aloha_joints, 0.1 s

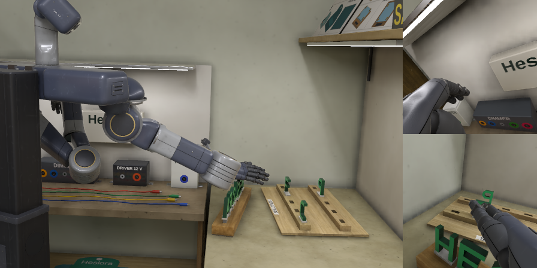R joints 56 63 -96 85 2 -64 121, 639 -354 956, 58 5 -81, 44 -86 26, 30, tips 56 104 74, 27 144 96, 4 154 102, -18 145 97, -40 123 85. L joints -77 62 46 132 -95 -81 10, 387 228 1182, 34 20 -92, -53 -77 -36, 96, tips 15 12 123, 21 -106 124, 4 -106 125, -13 -107 122, -28 -104 102. Torso joints 634. Base. Camera -951 -915 1462, 89 41 -19, 42 -91 3
[-1.340, 1.080, 0.810, 2.312, -1.664, -1.419, 0.183, 1.00, 0.015, 0.012, 0.123, 0.021, -0.106, 0.124, 0.004, -0.106, 0.125, -0.013, -0.107, 0.122, -0.028, -0.104, 0.102, 0.986, 1.103, -1.681, 1.480, 0.043, -1.122, 2.111, 0.31, 0.056, 0.104, 0.074, 0.027, 0.144, 0.096, 0.004, 0.154, 0.102, -0.018, 0.145, 0.097, -0.040, 0.123, 0.085, 0.634, 0.000, 0.000, 0.000]

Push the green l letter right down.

[-1.339, 1.077, 0.814, 2.311, -1.660, -1.418, 0.185, 1.00, 0.015, 0.012, 0.123, 0.021, -0.106, 0.124, 0.004, -0.106, 0.125, -0.013, -0.107, 0.122, -0.028, -0.104, 0.102, 1.022, 1.084, -1.716, 1.503, 0.012, -1.119, 2.134, 0.30, 0.056, 0.103, 0.075, 0.027, 0.143, 0.097, 0.004, 0.153, 0.102, -0.018, 0.145, 0.097, -0.040, 0.122, 0.085, 0.635, 0.000, 0.000, 0.000]
